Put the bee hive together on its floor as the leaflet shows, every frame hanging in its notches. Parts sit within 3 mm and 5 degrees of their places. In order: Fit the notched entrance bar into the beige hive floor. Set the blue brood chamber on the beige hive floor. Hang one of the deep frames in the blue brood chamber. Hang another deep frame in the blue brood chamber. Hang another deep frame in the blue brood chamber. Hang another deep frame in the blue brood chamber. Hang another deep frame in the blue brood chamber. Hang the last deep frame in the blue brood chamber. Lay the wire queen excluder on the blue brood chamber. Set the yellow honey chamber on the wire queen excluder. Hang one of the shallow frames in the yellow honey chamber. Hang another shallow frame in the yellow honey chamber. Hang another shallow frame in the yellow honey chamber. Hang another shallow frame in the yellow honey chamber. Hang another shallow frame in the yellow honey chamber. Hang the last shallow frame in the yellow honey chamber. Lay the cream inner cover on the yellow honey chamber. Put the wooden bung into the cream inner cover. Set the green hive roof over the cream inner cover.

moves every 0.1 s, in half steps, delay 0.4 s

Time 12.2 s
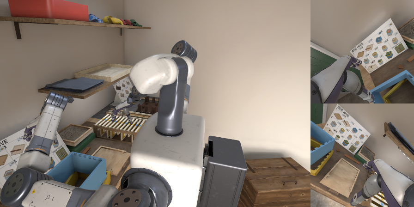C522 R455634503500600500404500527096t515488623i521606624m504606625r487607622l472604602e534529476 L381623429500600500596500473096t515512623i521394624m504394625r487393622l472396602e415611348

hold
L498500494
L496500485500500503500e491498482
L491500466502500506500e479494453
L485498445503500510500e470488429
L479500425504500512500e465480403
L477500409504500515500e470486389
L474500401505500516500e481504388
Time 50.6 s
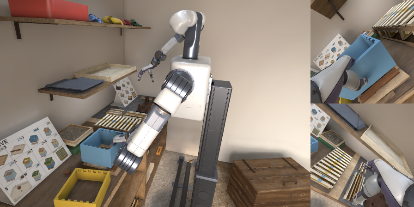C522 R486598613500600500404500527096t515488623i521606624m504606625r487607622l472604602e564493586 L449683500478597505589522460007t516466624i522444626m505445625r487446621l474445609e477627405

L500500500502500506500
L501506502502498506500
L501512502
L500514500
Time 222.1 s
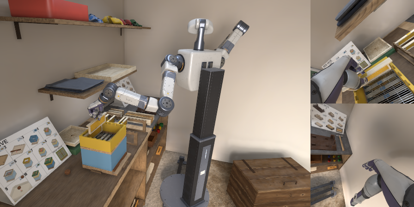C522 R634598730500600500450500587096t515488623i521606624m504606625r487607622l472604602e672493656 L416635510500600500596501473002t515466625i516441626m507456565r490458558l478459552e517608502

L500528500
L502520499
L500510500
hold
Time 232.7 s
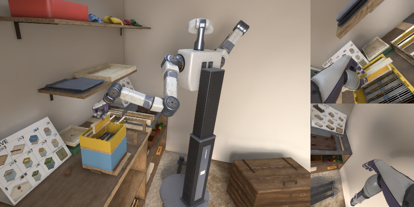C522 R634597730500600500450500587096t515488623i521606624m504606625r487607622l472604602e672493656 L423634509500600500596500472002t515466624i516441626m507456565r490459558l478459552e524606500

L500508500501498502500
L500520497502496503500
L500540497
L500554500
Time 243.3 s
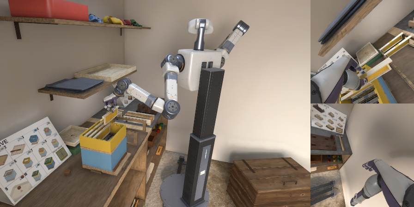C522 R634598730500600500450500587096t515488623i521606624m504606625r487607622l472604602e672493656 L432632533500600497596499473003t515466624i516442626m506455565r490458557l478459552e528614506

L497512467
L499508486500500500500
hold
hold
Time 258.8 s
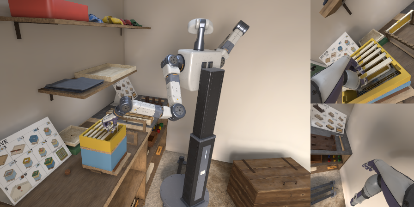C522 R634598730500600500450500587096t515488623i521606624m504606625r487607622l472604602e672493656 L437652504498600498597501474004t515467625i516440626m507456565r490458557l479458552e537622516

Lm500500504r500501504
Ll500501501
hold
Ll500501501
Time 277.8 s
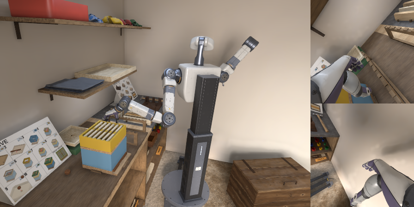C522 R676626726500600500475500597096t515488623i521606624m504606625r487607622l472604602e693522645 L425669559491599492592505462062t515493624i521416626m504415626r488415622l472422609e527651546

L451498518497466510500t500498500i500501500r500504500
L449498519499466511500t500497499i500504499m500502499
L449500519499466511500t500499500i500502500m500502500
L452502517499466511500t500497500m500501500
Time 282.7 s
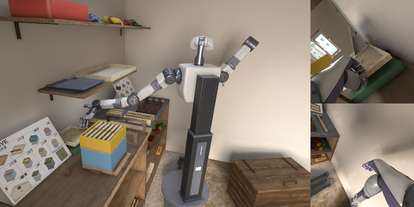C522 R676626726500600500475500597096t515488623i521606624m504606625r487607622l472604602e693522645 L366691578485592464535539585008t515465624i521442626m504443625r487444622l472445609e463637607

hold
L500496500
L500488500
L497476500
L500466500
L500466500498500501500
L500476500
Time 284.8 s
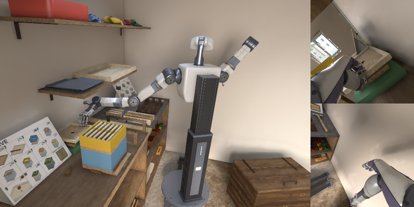C522 R676626726500600500475500597096t515488623i521606624m504606625r487607622l472604602e693522645 L365684578485592464535539585007t517465624i524442626m504444625r488445622l472446609e464640607

L530432519486514505500t500472487
L550434519485516507500
L576448517483518508500
L593456512482518509500
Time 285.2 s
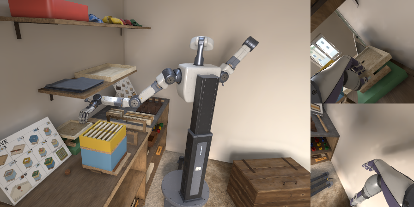C522 R676626726500600500475500597096t515488623i521606624m504606625r487607622l472604602e693522645 L366677580483591462539542582007t517465624i524442626m504444625r488445622l472446609e467642607

L601462503483516508500
L603460496485514507500
L599454484489512506500
L592450474494508502500
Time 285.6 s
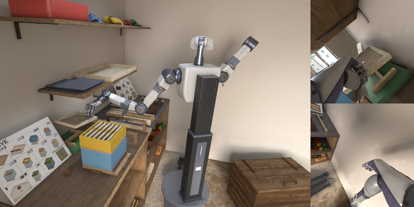C522 R676626726500600500475500597096t515488623i521606624m504606625r487607622l472604602e693522645 L378664584473585455546552572007t517465624i524442626m504444625r488445622l472446609e480654604

L584450458497502500500t499472488i496519491e553516461
L577454443499498498500e543510461
L572464426503494498500e540506464
L567474420506490498500e537504469
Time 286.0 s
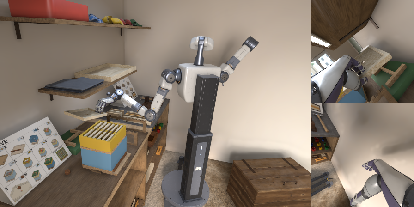C522 R676626726500600500475500597096t515488623i521606624m504606625r487607622l472604602e693522645 L400654582464580451551560562007t517465624i524442626m504444625r488445622l472446609e500665597

L564478412508488497500e533500467
L558480409508488497500e525498468
L552480404509486495500e515496471
L548480405512484496500e504494472
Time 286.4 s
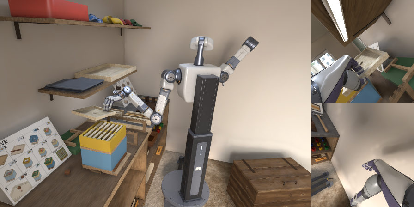C522 R676626726500600500475500597096t515488623i521606624m504606625r487607622l472604602e693522645 L416646569467581452550558564007t516465624i518441626m504444625r488447621l472446609e511667589

L542484407512484496500e495492471
L535490415512484496500e493492475
L525502435510488497500e495494484
L517512457506490498500e504498492
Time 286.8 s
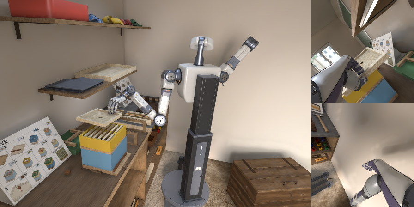C522 R676626726500600500475500597096t515488623i521606624m504606625r487607622l472604602e693522645 L429642549473586456546551573007t516465624i518441626m504444625r488447621l472446609e516667582

L510520477502494499500t498473488r501503499
L504518492
L500512500
hold
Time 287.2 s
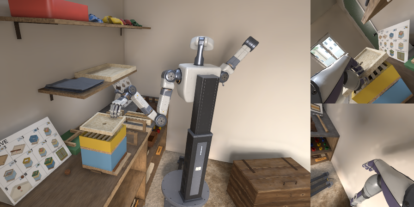C522 R676626726500600500475500597096t515488623i521606624m504606625r487607622l472604602e693522645 L436641533480590462539543581007t516465624i518441626m504444625r488447621l472446609e515666577

hold
hold
L494500502500500500500
L488502504502500499500
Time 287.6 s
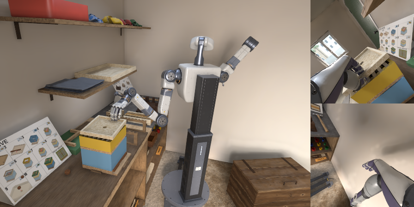C522 R676626726500600500475500597096t515488623i521606624m504606625r487607622l472604602e693522645 L437645531481591462538542582007t515465624i518441625m504444625r488446622l472446609e518666578

L484502505503500500500
L484502505503500500500
L490500503
hold
hold
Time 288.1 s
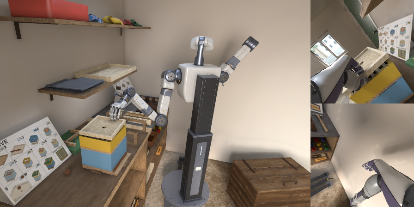C522 R676626726500600500475500597096t515488623i521606624m504606625r487607622l472604602e693522645 L435645532482591463538541583007t515465624i518441625m504444625r488446622l472446609e516666578

L502504499
L502510499
L504512499
L506512498499502498500
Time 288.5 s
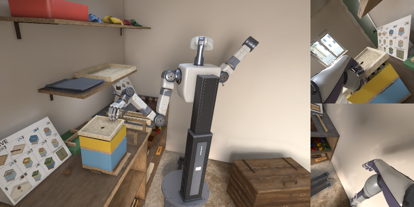C522 R676626726500600500475500597096t515488623i521606624m504606625r487607622l472604602e693522645 L433645532482592465538540583007t515465624i518441625m504444625r488446622l472446609e514666578

L510510497499504498500
L512506496499506498500
L512504496499506498500
L510504497499506498500
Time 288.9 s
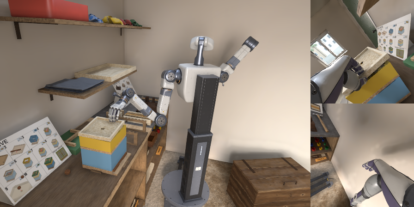C522 R676626726500600500475500597096t515488623i521606624m504606625r487607622l472604602e693522645 L434648532482592465539540583007t515465624i518441625m504444625r488446622l472446609e516666579

L506504498t498473489m501507496r500504498
hold
hold
hold
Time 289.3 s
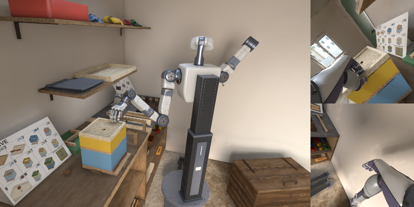C522 R676626726500600500475500597096t515488623i521606624m504606625r487607622l472604602e693522645 L436649531482592465543540581007t515465624i518442625m504444625r488446622l472446609e519667578

hold
hold
L500502500
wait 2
Lt498486495i501511496m500504498r500502499
Lt500501500i500501500m500501500r500501500
Lt500502500i500498500m500498500r500498500l500498500
Lt500504500i499496500m500496500r500496500l500495500
Lt500507500i500493500m500492500r500488500l500489500
Lt500507500i501493499m500491500r500491499l500490500
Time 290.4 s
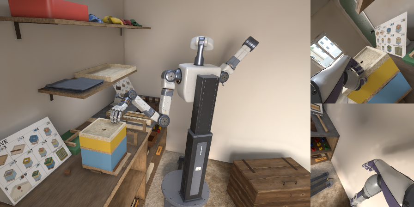C522 R676626726500600500475500597096t515488623i521606624m504606625r487607622l472604602e693522645 L437649531481592465544540581008t514465624i518441626m504443625r487446622l472446609e521667578

Lt500504500i501496499m500495500r500492500l500492500
Lt500501500i503500500r500497500l500495500
L500496500t500499500
L500490500
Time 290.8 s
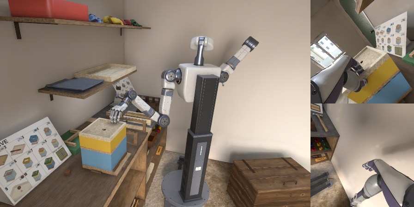C522 R676626726500600500475500597096t515488623i521606624m504606625r487607622l472604602e693522645 L437650531481592465544540581019t515471624i518436626m504438625r487438622l472439609e521667578

L500478500
L498466501e476492483
L500464500
L500472500
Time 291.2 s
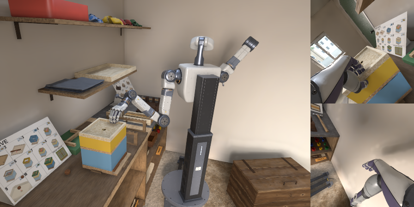C522 R676626726500600500475500597096t515488623i521606624m504606625r487607622l472604602e693522645 L437649531481592465544540581024t515473624i521434626m504434625r487434622l472432609e521667578

L500482500
hold
hold
hold
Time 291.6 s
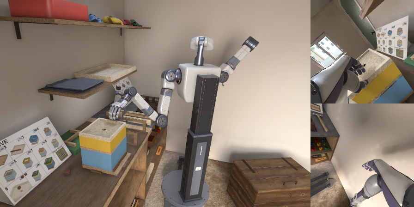C522 R676626726500600500475500597096t515488623i521606624m504606625r487607622l472604602e693522645 L437643531481592465544540581023t515473624i521434626m504434625r487434622l472432609e517666575

L501492492
L505480481
L510462464
L514448449
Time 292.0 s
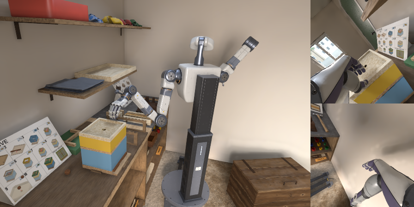C522 R676626726500600500475500597096t515488623i521606624m504606625r487607622l472604602e693522645 L437641531481592465544540581023t515473624i521434626m504434625r487434622l472432609e515665575

L513440442
L514442443e472470451
L511458459
L508474474
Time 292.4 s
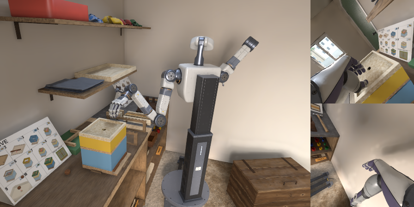C522 R676626726500600500475500597096t515488623i521606624m504606625r487607622l472604602e693522645 L438635526481592465544540581023t515473624i521434626m504434625r487434622l472432609e513664572

L503486488
hold
hold
hold
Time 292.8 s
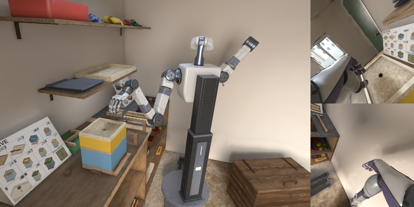C522 R676626726500600500475500597096t515488623i521606624m504606625r487607622l472604602e693522645 L441625515481592465544540581023t515473624i521434626m504434625r487434622l472432609e507658562

B498502502
B491505509
B482510520
B473517530
B464522539
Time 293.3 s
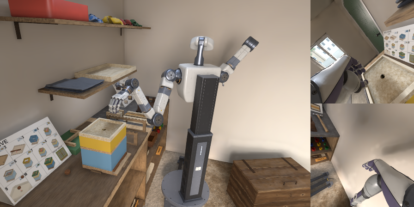C522 R676626726500600500475500597096t515488623i521606624m504606625r487607622l472604602e693522645 L441624514481592465544540581023t515473624i521434626m504434625r487434622l472432609e507657561

B457527546
B454533552
B451537556
B449541560
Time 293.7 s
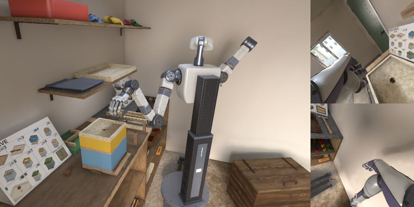C522 R667627724500600500470500595096t515488623i521606624m504606625r487607622l472604602e688522643 L444623500483591463539540583023t515473624i521434626m504434625r487434622l472432609e506657549

B452544560
B454546559
B458545556
B464542551
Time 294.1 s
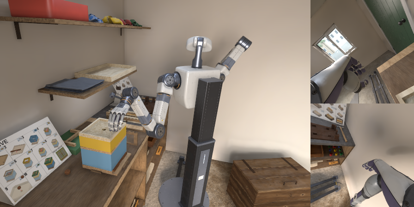C522 R639627711500600500455500590096t515488623i521606624m504606625r487607622l472604602e672522634 L453623454489592461526540588023t515473624i521434626m504434625r487434622l472432609e507657513

B470538546
B477532538
B484525528
B490517518
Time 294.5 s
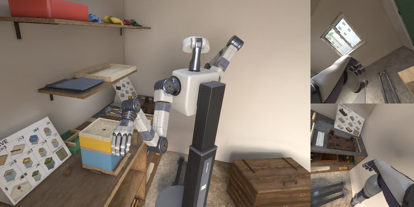C522 R604626691500600500440500580096t515488623i521606624m504606625r487607622l472604602e651522623 L467624406496592461510540591023t515473624i521434626m504434625r487434622l472432609e510657474

B496507508
hold
hold
hold
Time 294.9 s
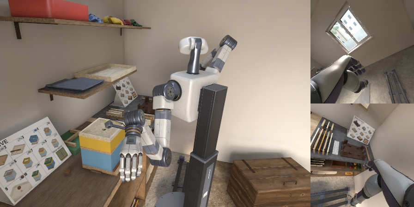C522 R583626677500600500432500573096t515488623i521606624m504606625r487607622l472604602e635522614 L478624378500592460500540592023t515473624i521434626m504434625r487434622l472432609e513657450

hold
hold
hold
hold
